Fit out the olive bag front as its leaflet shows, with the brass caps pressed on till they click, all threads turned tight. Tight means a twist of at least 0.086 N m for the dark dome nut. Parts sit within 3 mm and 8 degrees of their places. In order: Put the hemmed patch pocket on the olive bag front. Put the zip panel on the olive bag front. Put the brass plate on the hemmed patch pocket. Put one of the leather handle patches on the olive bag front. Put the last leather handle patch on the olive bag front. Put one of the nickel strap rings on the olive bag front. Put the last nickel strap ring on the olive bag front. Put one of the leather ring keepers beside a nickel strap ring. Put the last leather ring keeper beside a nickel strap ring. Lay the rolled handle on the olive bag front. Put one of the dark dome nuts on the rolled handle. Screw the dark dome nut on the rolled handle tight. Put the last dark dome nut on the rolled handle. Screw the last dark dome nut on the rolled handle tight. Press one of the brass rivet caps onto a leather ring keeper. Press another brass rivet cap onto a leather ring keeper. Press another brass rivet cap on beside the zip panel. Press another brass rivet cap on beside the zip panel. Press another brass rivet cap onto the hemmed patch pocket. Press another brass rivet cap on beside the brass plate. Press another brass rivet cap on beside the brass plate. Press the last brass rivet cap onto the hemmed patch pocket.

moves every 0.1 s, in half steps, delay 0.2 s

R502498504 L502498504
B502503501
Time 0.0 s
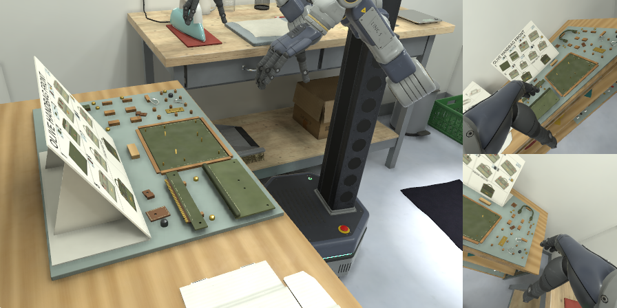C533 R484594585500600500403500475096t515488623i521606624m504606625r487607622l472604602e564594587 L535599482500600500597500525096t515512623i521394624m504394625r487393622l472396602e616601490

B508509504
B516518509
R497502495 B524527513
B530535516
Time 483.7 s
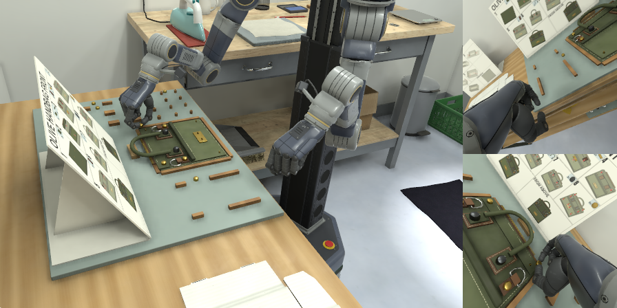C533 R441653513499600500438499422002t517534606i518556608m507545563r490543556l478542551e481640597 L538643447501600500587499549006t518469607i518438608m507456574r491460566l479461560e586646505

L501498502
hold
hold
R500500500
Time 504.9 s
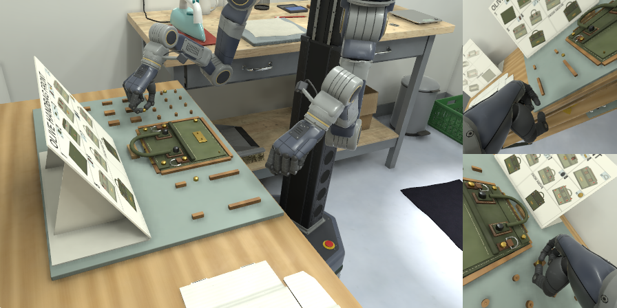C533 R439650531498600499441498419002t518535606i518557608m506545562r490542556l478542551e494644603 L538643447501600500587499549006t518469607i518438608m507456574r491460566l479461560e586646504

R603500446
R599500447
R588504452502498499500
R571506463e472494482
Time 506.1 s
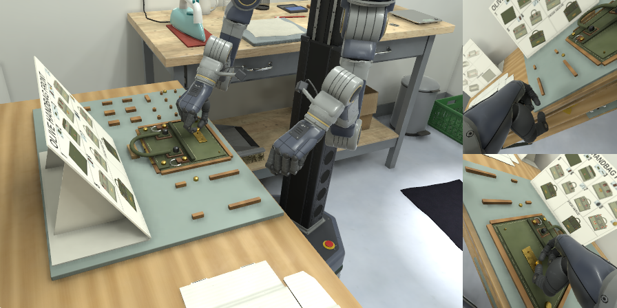C533 R481652509500600500441500419002t518535606i518557608m506545562r490542556l478542551e495645595 L538643447501600500587499549006t518469607i518438608m507456574r491460566l479461560e586646504

R499504503
R499506503
R502508504
R502510504
R501510502
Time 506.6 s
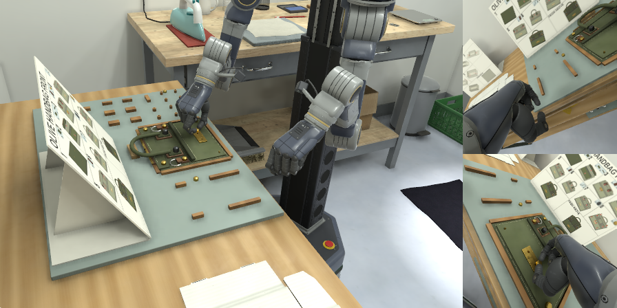C533 R481653509500600500441500419002t518535606i518557608m506545562r490542556l478542551e497645595 L538643447501600500587499549006t518469607i518438608m507456574r491460566l479461560e586646504

R501510502
R501512502
R501514502
hold
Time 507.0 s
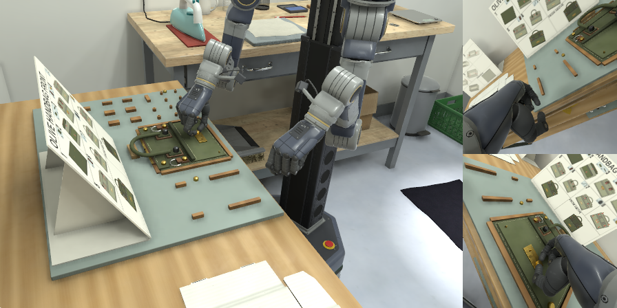C533 R481655509500600499441500419002t518535606i518557608m506545562r490542556l478542551e500646596 L538643447501600500587499549006t518469607i518438608m507456574r491460566l479461560e586646504

R501512502
hold
hold
R501500502500500500500
hold
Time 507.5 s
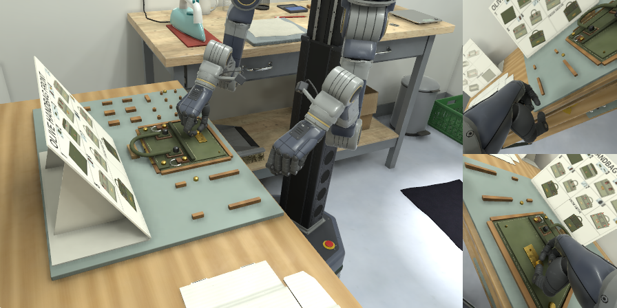C533 R481655509500600499441499419002t518534605i519557607m506545562r490542556l478542551e501646596 L538643447501600500587499549006t518469607i518438608m507456574r491460566l479461560e586646504

hold
hold
R501498502
hold
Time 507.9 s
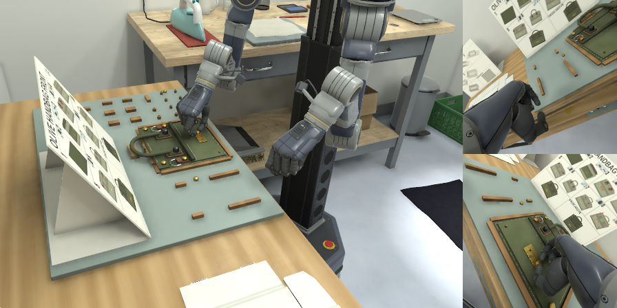C533 R481655509500600499441499419002t518534606i519557607m506545562r490542556l478542551e501646596 L538643447501600500587499549006t518469607i518438608m507456574r491460566l479461560e585646504

R501500502
hold
Rt500512494i502488494r500501500
Rt500505497i501494497
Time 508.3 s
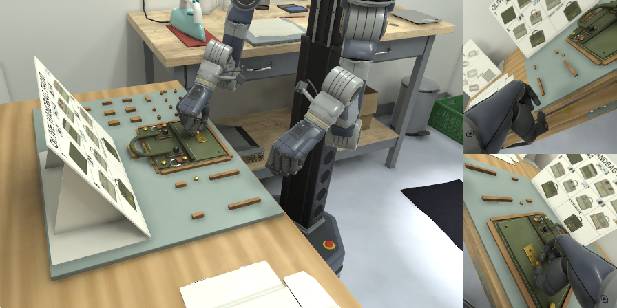C533 R481655509500600499441499419002t518534606i519557608m506545562r490542556l478542551e501646596 L538643447501600500587499549006t518469607i518438608m507456574r491460566l479461560e585646504

Rt500499500i500501500r500499500
Rt500498500i500502500r500499500
Rt500496500i499503500
Rt500497501i500503500
Rt500498500i500502500
Rt500501500i500502500m500499502r500500501l500499501
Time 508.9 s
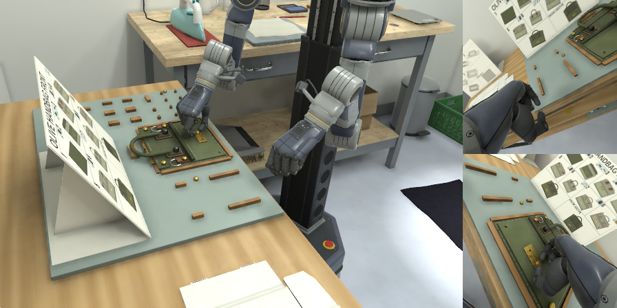C533 R481655509500600499441499419006t518532606i518559608m506545562r490542556l478542551e501646596 L538643447501600500587499549006t518469607i518438608m507456574r491460566l479461560e586646504

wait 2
R501500502t500496500i499504500m500500503r500500502l500500502
R499500503502500499500t500496500m500500506r500498503
R498492505m500500506r500499506l501499505
R495482513500496500500i500503500m500500506r500500504
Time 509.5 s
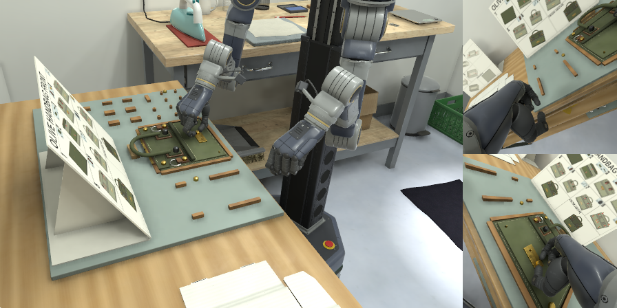C533 R481655509500600499441499419007t518531606i518562608m506544565r490541558l478541553e501646596 L538643447501600500587499549006t518469607i518438608m507456574r491460566l479461560e586646504

R485480538500484500500i500501500m500500505r500500503l500500503
R474486563500476500500r500500502l500500502
R467492572498472501500r500500502
R465498576498468501500r500500502
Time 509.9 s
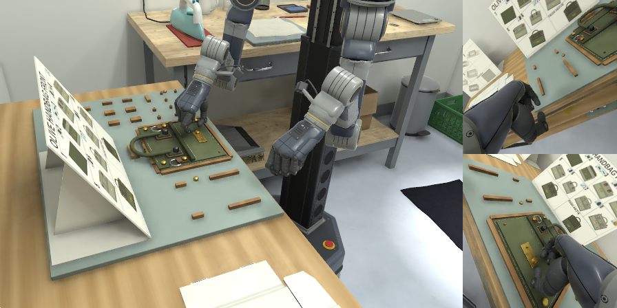C533 R479652513500600500446500416012t518528606i517566608m506544572r490541563l478540557e503646597 L538643447501600501587499549006t518469607i518438608m507456574r491460566l479461560e586646504

R462502584501464502500r500500502l501500501
R454504596501460502500
R450504607500456500500l500499501
R448504612500454500500
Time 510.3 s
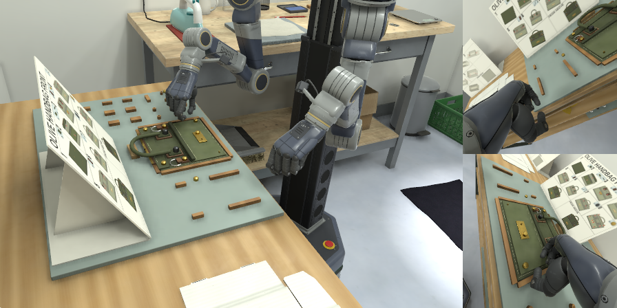C533 R471651529500600499467499406012t518528606i517566608m506544574r490540565l478540559e525646593 L538643447501600501587499549006t518469607i518438608m507456574r491460566l479461560e586646504

R451504609500456500500
R458502595500462500500
R463502581500468500500l501500500
R463502577502468499500e439484572
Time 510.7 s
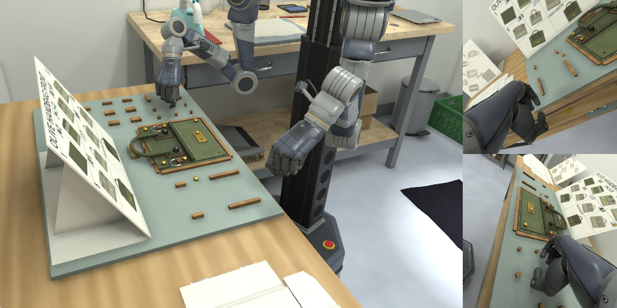C533 R460652553500600498500498400012t518528606i517566608m506544574r490540566l478539560e514647596 L538643447501600500587499549006t518469607i518438608m507456574r491460566l479461560e586646504

R459502587502464499500e435468612
R458504595502464499500e445456618
R467502577500472500500e459458587
R479500549500482500500e474468554
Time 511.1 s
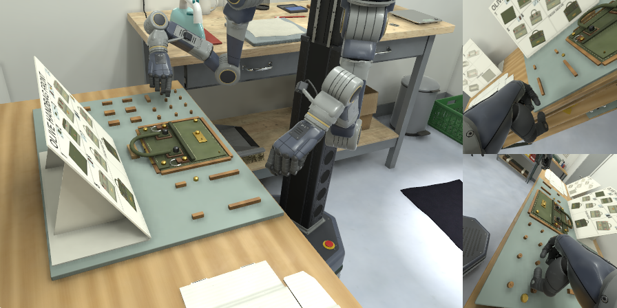C533 R451653571501600498526498403012t518528606i517566608m506544574r490540566l479539560e501643612 L538643447501600501587499549006t518469607i518438608m507456574r491460566l479461560e586646504

R492500521500490500500e486484526
hold
hold
hold
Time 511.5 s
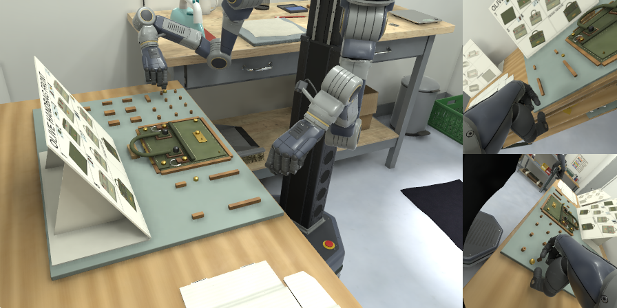C533 R445653583501600498540497409012t518528606i517566608m506544574r490540566l479539560e494636626 L538643448501600500587499549006t518469607i518438608m507456574r491460566l479461560e585646504

hold
hold
R502500499
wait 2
R502494499
R502488499
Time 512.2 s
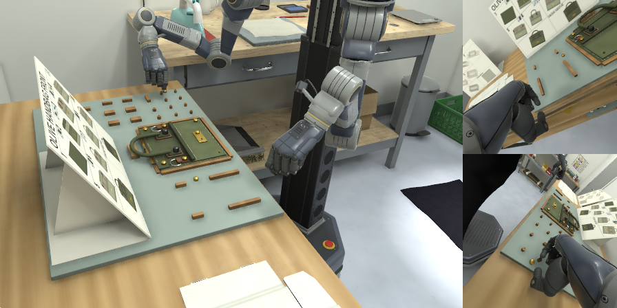C533 R445653582501600498541497409012t518528606i517566608m506544574r490540566l479539560e494636626 L538643447501600500587499549006t518469607i518438608m507456574r491460566l479461560e585646504

R503482501500498500500e488488512
R503480501500492500500e485482520
R502490499500480500500e477478522
R503502497498470501500e473478522
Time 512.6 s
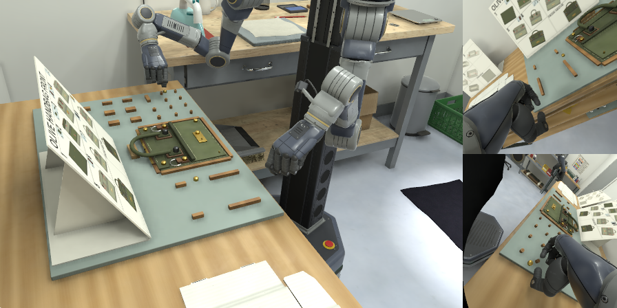C533 R445651582502600498542497409012t518528606i517566608m506544574r490540566l479539560e493635627 L538643447501600500587499549006t518469607i518438608m507456574r491460566l479461560e585646504

R503508497497470499500
R503510497499476498500e481484511
R503506497500486500500
R503502501
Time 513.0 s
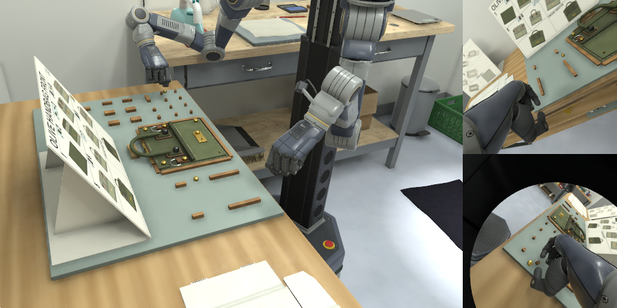C533 R445651582503600497560496420012t518528606i517566608m506544574r490540566l479539560e488631631 L538643447501600500587499549006t518469607i518438608m507456574r491460566l479461560e585646504

hold
hold
R505506502e504498505
R511512504e511498510
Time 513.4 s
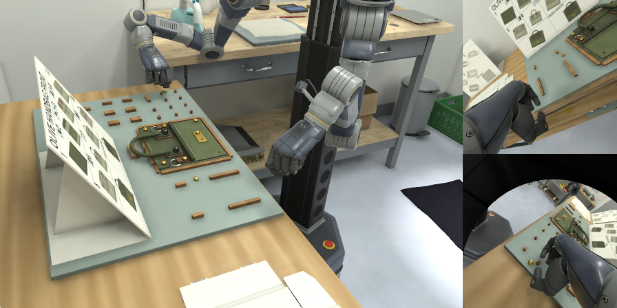C533 R446652582502600497563497422012t518528606i517566608m506544574r490540566l479539560e487630632 L538643448501600500587499549006t518469607i518438608m507456574r491460566l479461560e585646504

R511518506e514496516
R511524504e513492518
R506520504e509492515
R503514503e505492511
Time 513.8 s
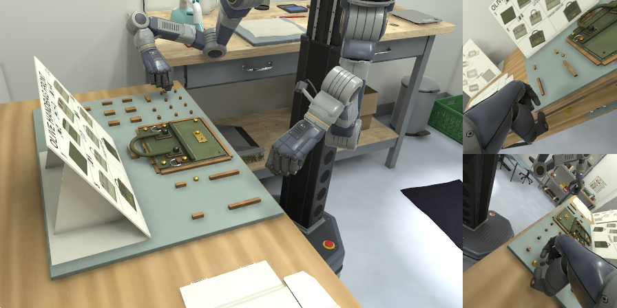C533 R447655582502600497563496422012t518528606i517566608m506544574r490540566l479539560e489629634 L538643448501600500587499549006t518469607i518438608m507456574r491460566l479461560e585646504

Re501496506
hold
hold
hold
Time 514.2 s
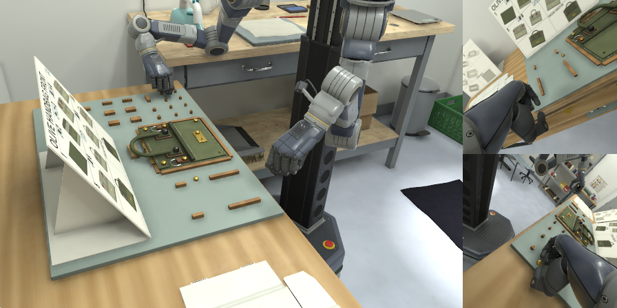C533 R448658583502600498563497422012t518528606i517566608m506544574r490540566l479539560e490628637 L538643448501600500587499549006t518469607i518438608m507456574r491460566l479461560e585646504

R502500499t500504500i501496500
Rt500505500i501495500
hold
Ri500495500
Ri500495500
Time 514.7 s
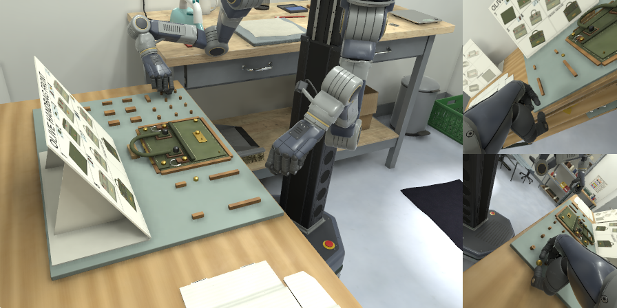C533 R448658582502600497563497422007t518531606i518562608m506544574r490540566l479539560e490628637 L538643447501600500587499549006t518469607i518438608m507456574r491460566l479461560e585646504

Rt500501500i500495500
Rt500502500i501495500
Rt500501499i500498499
Rt500506497i501494496m500500498r500500498l500500498
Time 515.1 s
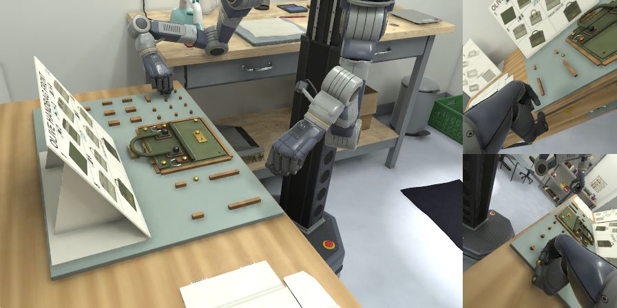C533 R448658582502600497563496422003t518533606i518558608m506544574r490540566l479539560e490628637 L538643447501600500587499549006t518469607i518438608m507456574r491460566l479461560e585646504

Rt501511494i502489493m500500497r500500497
Rt502513494i503489493m500500497l501500497
Rt502514493i503487492m500500497r500500497
Ri501486492m500500497r500500497l501501497
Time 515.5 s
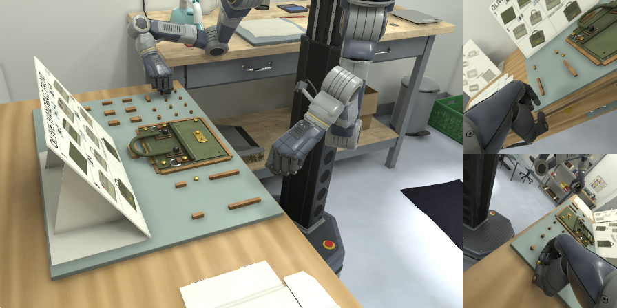C533 R448658582502600497563496422002t518534606i519557608m507544572r490540564l479539558e490628637 L538643447501600500587499549006t518469607i518438608m507456574r491460566l479461560e585646504

Rm500500497
Rm500500497r500500497l500500498
Rm500500497r500500497l500500498
R501496502
